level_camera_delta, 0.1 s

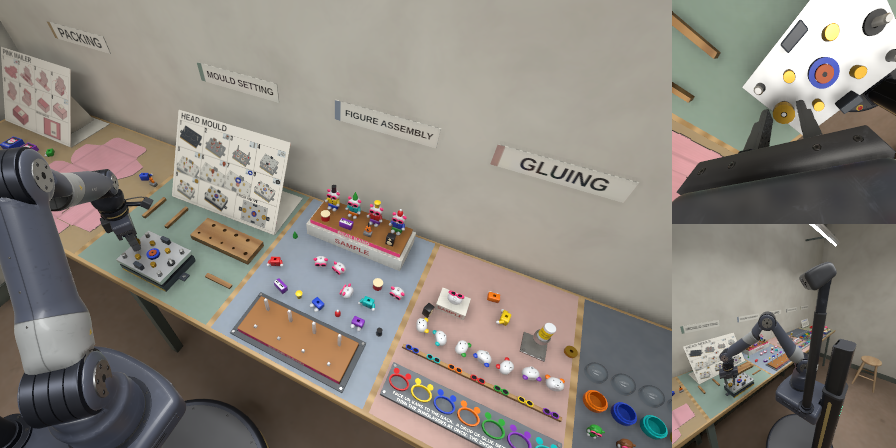R -588 862 712, 0 100 0, 54 0 -84, 37. Base. Camera 1736, 0 74 67, 100 0 0

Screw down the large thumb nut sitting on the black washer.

R500500500500444500500 B500500500
